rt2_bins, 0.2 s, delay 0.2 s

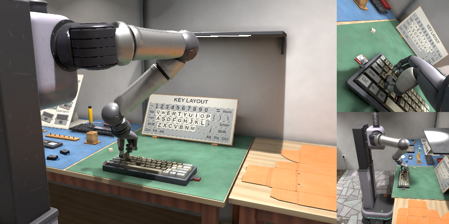R 338 -62 39, 0 3 -100, 100 1 0, 6, tips 15 25 91, 15 51 92, 6 37 56, -9 35 50. Base. Camera -497 -587 421, 89 39 -22, 40 -92 -1

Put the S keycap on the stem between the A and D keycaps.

0 128 128 128 128 128 128 255 128 128 128 129 127 128 128 128 128 128 128 127 128 128 128
